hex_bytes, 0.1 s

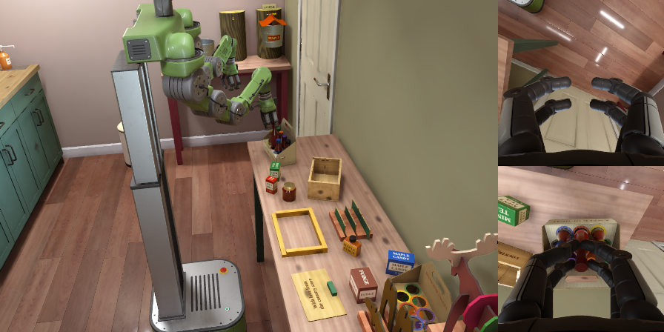R 66 884 1811, 15 99 4, -29 0 96, 0, tips 19 -8 145, 18 7 144, -18 17 146, -18 -17 147. L -136 854 2231, 0 100 0, -54 0 84, 26, tips 19 21 131, 18 -21 130, -18 -22 130, -18 22 131. Base. Camera 1879, -2 52 85, 100 4 0

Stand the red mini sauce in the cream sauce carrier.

8097F1828800800800FC08008008008007EB7F58007EC8028008147F5800800800800800800CA0800800800800800800800800800800800800800800800
